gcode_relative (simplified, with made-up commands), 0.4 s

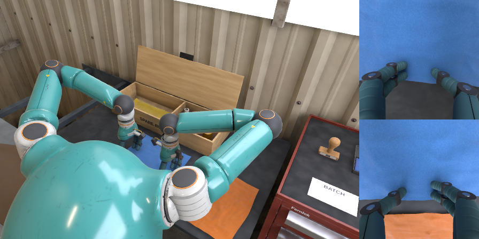R 324 -89 17, 0 0 -100, 97 -23 0, 45, tips 0 -33 146, 12 29 146, -12 29 146. L 366 104 17, 1 0 -100, -98 22 -1, 44, tips 0 31 145, 12 -30 147, -12 -30 146. Base. Camera -280 -339 789, 74 27 -62, 36 -93 2

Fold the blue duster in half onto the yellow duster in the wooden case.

T1 G91 G1 X-0.2 Y0.5 Z-0.5 A0.0 B0.0 C0.0 S39.6
T1 M100 (thumb) 0.0 7.0 -0.2
T1 M100 (index) 0.0 -5.0 0.7
T1 M100 (middle) 0.0 -3.6 1.6
T2 G91 G1 X-0.1 Y0.0 Z-1.1 A0.0 B0.0 C0.0 S28.5
T2 M100 (thumb) 0.0 -5.0 0.1
T2 M100 (index) 0.0 5.9 -0.2
T2 M100 (middle) 0.0 5.2 0.1
